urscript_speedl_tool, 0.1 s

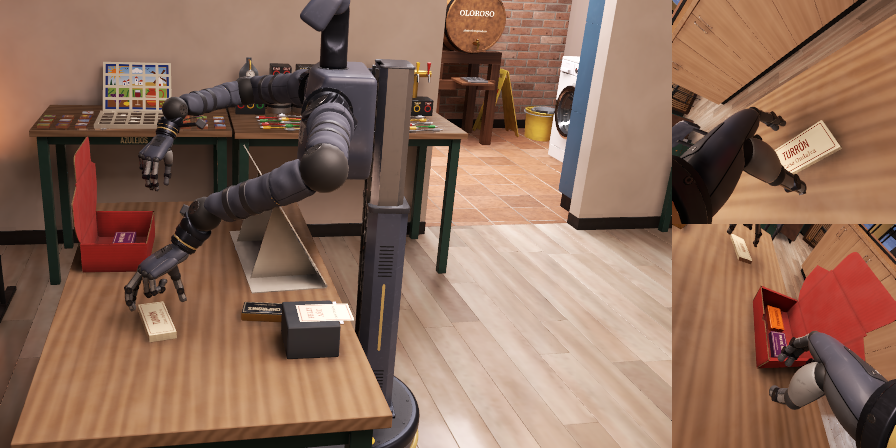R -472 643 2002, 0 100 0, -39 0 -92, 41, tips 15 19 124, 24 74 125, 6 75 125, -10 40 66, -21 39 60. L -355 730 1442, 0 100 0, 92 0 39, 94, tips 15 8 124, 24 -100 126, 6 -101 126, -10 -40 66, -21 -39 60. Base. Camera 790, 2 35 94, 100 -5 0

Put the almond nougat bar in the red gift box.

speedl(in_tool([0.000, 0.000, 0.000, 0.00, 0.00, 0.00]), a=5) # right
rq_move(147) # right
set_thumb([0.000, 0.000, 0.000]) # right
set_index([0.000, 0.000, 0.000]) # right
set_middle([0.000, 0.000, 0.000]) # right
set_ring([0.000, 0.000, 0.000]) # right
set_little([0.000, 0.000, 0.000]) # right
speedl(in_tool([-0.001, 0.000, 0.122, 0.00, 0.00, 0.00]), a=5) # left
rq_move(27) # left
set_thumb([0.000, 0.000, 0.000]) # left
set_index([0.000, 0.020, -0.004]) # left
set_middle([0.000, 0.029, 0.000]) # left
set_ring([0.000, 0.000, 0.000]) # left
set_little([0.000, 0.000, 0.000]) # left
set_base([0.000, 0.000, 0.00])
